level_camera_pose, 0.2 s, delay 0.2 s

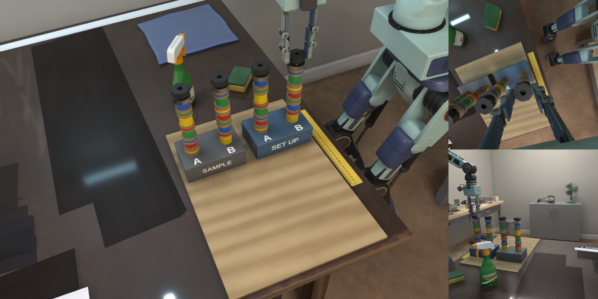R 133 544 808, 0 100 0, 97 0 25, 42. Camera 834, -6 74 68, 100 8 0
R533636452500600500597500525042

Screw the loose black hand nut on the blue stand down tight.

R533636452500600500583500444033
